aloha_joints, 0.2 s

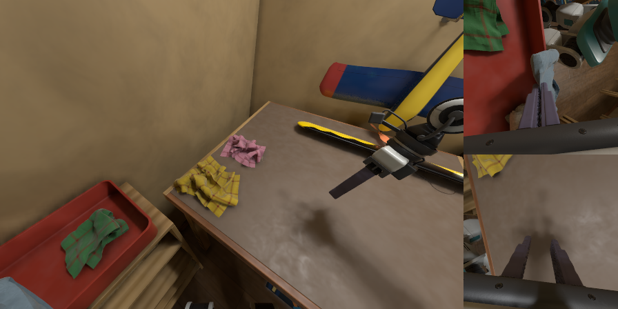R joints 84 78 -83 110 -72 81 0, 392 -308 918, -2 36 -93, 50 -81 -32, 38. L joints 62 118 -79 111 123 -98 -44, 134 455 928, -33 -48 -81, -46 -67 58, 3. Torso joints 335. Base. Head 0 45. Camera 152 0 1306, 71 0 -71, 0 -100 0
[1.090, 2.065, -1.374, 1.939, 2.152, -1.708, -0.767, 0.03, 1.464, 1.369, -1.450, 1.923, -1.260, 1.421, 0.005, 0.30, 0.335, 0.000, 0.000, 0.000, 0.002, 0.786]

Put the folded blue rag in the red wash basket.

[1.089, 2.053, -1.388, 1.915, 2.086, -1.638, -0.784, 0.01, 1.482, 1.209, -1.438, 1.942, -1.354, 1.426, 0.098, 0.30, 0.335, 0.000, 0.000, 0.000, 0.005, 0.785]
